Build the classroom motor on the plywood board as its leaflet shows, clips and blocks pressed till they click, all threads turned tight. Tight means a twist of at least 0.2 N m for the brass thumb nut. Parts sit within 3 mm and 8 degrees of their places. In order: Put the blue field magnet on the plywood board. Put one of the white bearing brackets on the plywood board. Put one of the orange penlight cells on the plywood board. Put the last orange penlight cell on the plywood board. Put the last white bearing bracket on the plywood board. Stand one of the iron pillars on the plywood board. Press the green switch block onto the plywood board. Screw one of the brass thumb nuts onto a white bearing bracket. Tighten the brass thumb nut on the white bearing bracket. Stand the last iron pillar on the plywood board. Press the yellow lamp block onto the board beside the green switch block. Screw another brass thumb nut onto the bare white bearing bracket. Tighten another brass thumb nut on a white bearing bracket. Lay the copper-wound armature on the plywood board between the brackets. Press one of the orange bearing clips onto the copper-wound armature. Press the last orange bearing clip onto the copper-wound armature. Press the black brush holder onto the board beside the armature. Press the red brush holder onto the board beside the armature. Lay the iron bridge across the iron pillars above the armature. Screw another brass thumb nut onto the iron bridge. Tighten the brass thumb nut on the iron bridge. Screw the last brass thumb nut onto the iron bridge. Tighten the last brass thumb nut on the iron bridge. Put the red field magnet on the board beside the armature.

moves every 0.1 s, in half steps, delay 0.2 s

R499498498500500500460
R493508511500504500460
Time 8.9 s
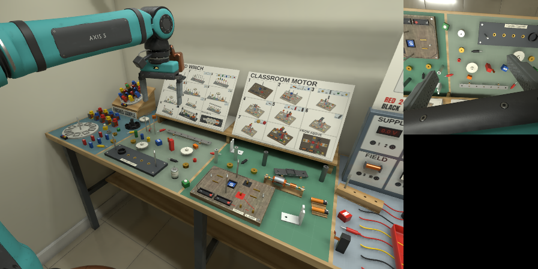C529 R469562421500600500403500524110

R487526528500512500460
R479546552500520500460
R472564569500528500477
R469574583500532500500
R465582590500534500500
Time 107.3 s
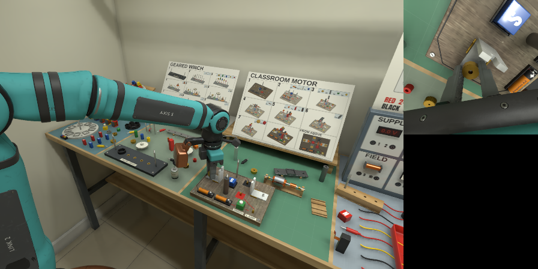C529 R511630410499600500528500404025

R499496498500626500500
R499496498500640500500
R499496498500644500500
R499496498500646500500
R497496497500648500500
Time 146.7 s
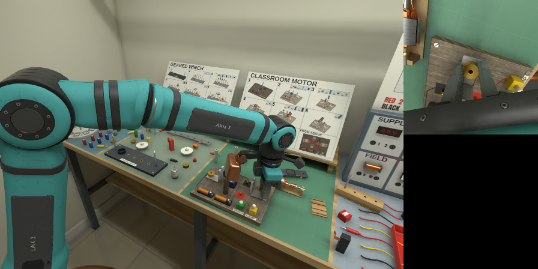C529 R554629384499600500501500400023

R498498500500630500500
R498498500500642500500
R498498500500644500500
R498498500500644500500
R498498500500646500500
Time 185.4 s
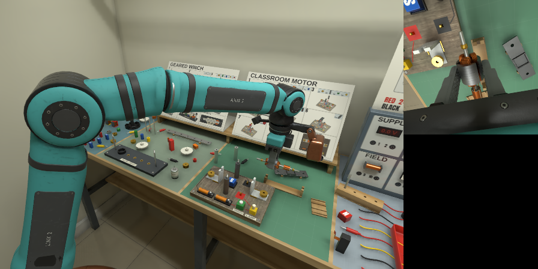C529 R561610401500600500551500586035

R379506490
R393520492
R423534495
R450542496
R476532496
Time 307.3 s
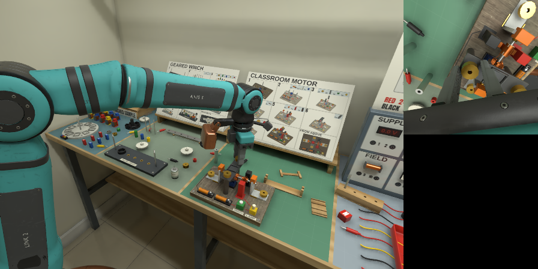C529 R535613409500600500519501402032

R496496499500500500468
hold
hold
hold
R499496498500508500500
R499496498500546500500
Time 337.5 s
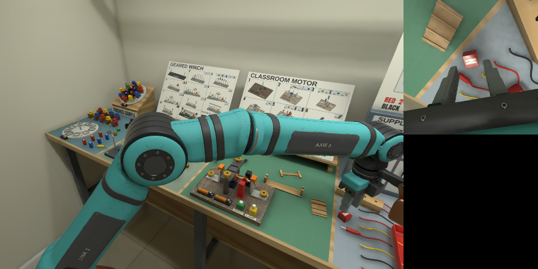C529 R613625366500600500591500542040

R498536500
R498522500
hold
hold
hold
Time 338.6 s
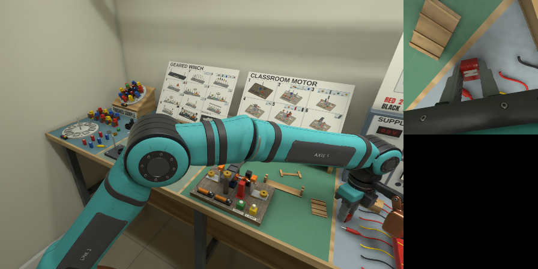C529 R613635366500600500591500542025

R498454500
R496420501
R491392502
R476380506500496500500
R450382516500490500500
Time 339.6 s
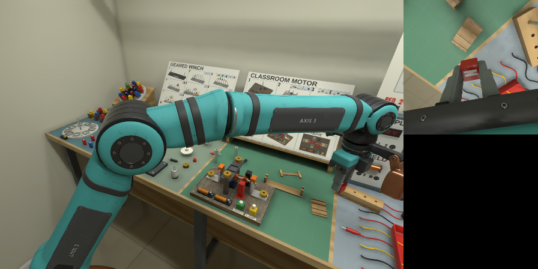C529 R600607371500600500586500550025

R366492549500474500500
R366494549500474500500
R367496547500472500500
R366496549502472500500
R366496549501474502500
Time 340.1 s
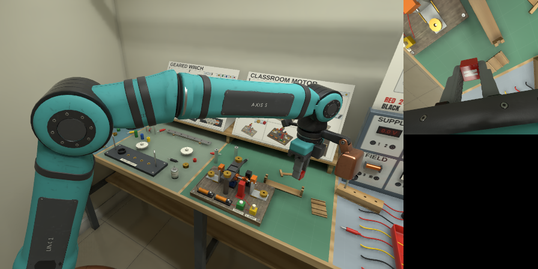C529 R574605382500600499575500566025

R366496549501474502500
R366496549500474500500
R373498546500474500500
R382500542500476500500
R400506535502480500500
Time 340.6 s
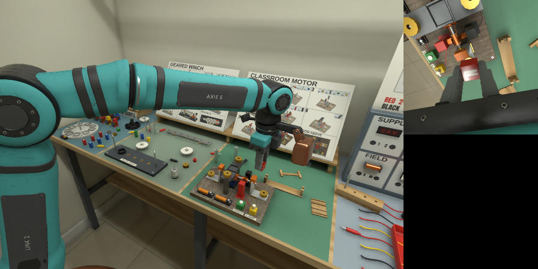C529 R547605392500600499561500579025

R421516527502486500500
R446516517502490500500
R469512509
hold
hold
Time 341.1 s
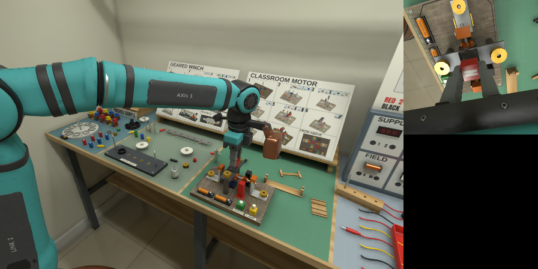C529 R529608399500600500551500586025

R498496500
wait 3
R498500500
R500504498
R500512498
R499516498
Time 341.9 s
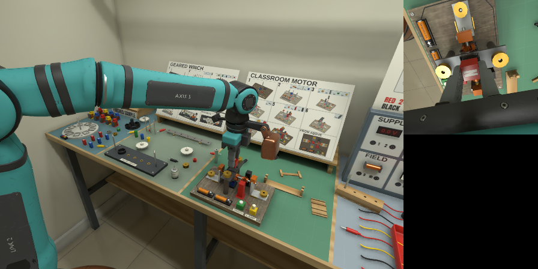C529 R529608399500600500551500586025

R498516500
R496512499
R498506500
hold
hold
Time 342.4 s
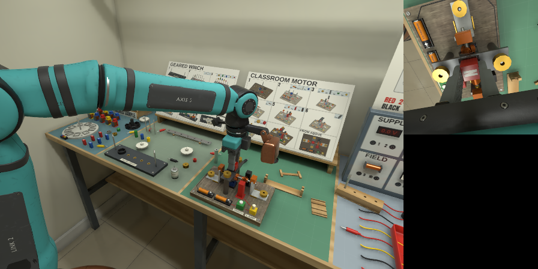C529 R529612399500600500551500586025

hold
R498498500500500500521
hold
hold
hold
R497484497
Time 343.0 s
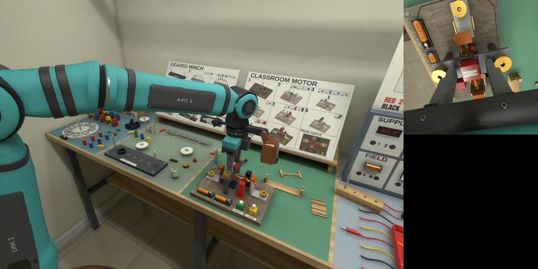C529 R529612399500600500551500586046

R497462497
R497434497
R497412497
R492398490
R485392478
R478396464
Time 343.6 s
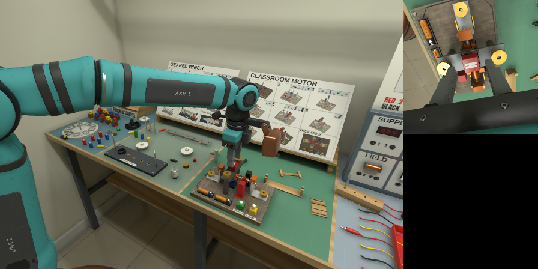C529 R529604399500600500551500586046

R472408454
R471428451
R474442456
R477460467
R486476480
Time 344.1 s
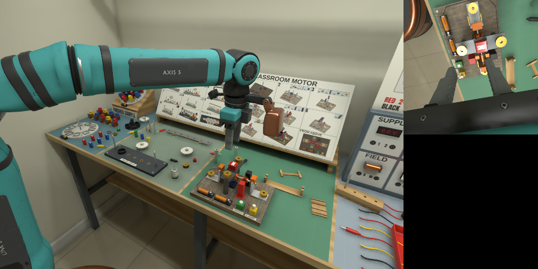C529 R525585392500600500551500586046

hold
hold
hold
hold
hold
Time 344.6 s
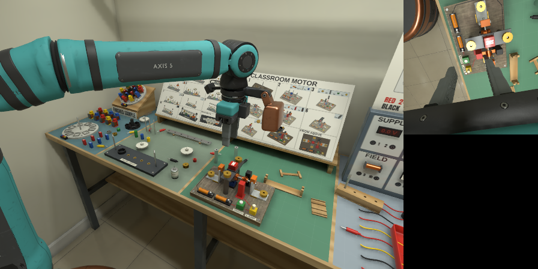C529 R523580388500600500551500586046

hold
hold
hold
hold
hold
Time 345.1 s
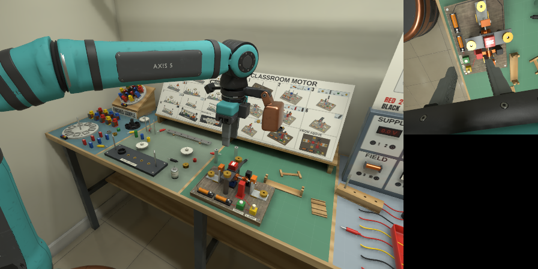C529 R523580388500600500551500586046

hold
hold
hold
hold
hold
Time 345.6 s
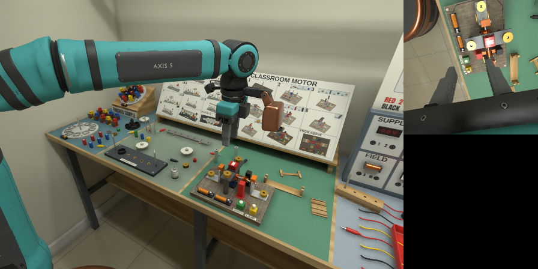C529 R523580388500600500551500586046

done
